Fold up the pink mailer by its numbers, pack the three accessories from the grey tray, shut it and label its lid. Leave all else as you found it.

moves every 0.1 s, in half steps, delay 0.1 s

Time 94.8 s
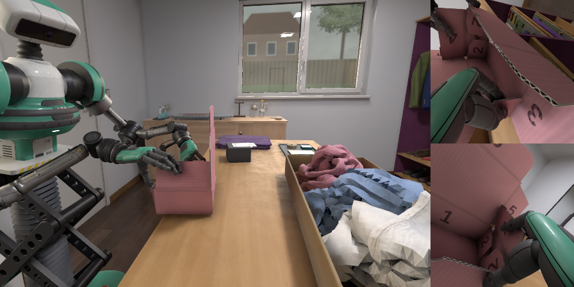C512 R462558403557581485578441479092t515494624i521595627m504605625r488604622l472602603e353561364 L485574455563577493511500599000t510460623i518448624m504448624r487448621l471449609e395546534

R504504500496494494500t500499500m501494500r500496500l500497501
R504504502498494495500i500501499m502494500
R504504502498496495500
R504504502498496495500i500501500m502498501r500498500l499502499
Rt500509502i500499500m502497501r500498500l499502499
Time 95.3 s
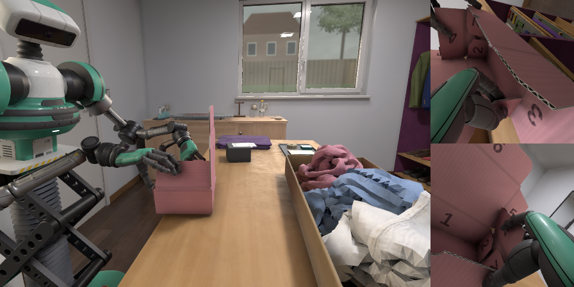C512 R463558403563576486575435484092t515492624i521595626m502602625r488596622l473594608e351560361 L485574455563577493511500599000t510460623i518448624m504448624r487448621l471449609e395546534

R504502502501498498500
hold
hold
hold
hold
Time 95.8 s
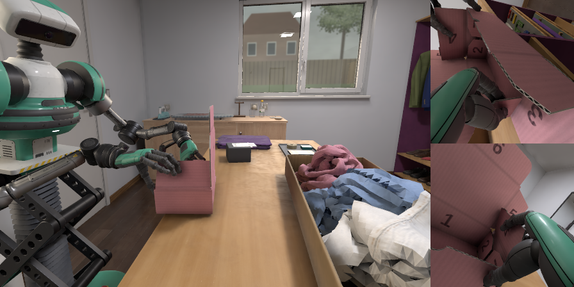C512 R463558403564575486574434484087t515497625i522594626m502603625r488595622l473592608e351559360 L485574455563577493511500599000t510460623i518448624m504448624r487448621l471449609e395546534

R505502503496492503500
R504504505492484507500
R507508508488478519500
R511510510484476528500
R516510513481478533500
